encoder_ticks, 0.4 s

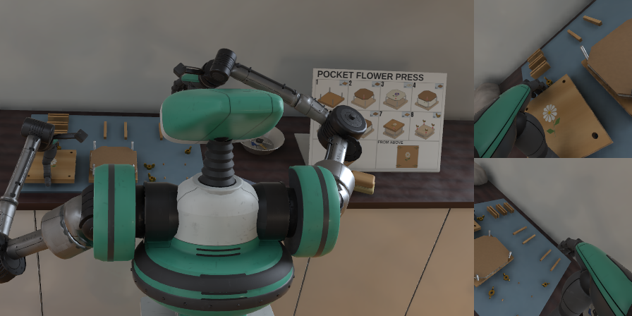R joints 110 31 -73 103 70 -81 58, 563 15 211, -2 14 -99, 96 27 1, 96, tips 15 -27 114, 21 121 114, 4 121 116, -12 122 112, -29 118 91. L joints 25 51 3 113 46 -79 16, 550 368 22, 0 1 -100, -100 0 0, 96, tips 15 31 112, 21 -124 113, 4 -124 113, -12 -125 110, -29 -120 89. Torso joints 127. Base. Camera -918 218 1184, 78 -19 -60, -15 -98 12
3305,2396,1217,3216,2842,1130,2712,96,15,-27,114,21,121,114,4,121,116,-12,122,112,-29,118,91,2333,2633,2082,3335,2571,1147,2230,96,15,31,112,21,-124,113,4,-124,113,-12,-125,110,-29,-120,89,127,0,0,2048

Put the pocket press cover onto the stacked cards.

3305,2395,1217,3215,2842,1130,2712,96,14,-28,114,21,122,114,4,121,115,-13,122,112,-28,118,92,2334,2633,2082,3334,2571,1147,2229,96,15,25,116,21,-116,117,4,-119,118,-12,-118,115,-28,-110,98,127,0,0,2048
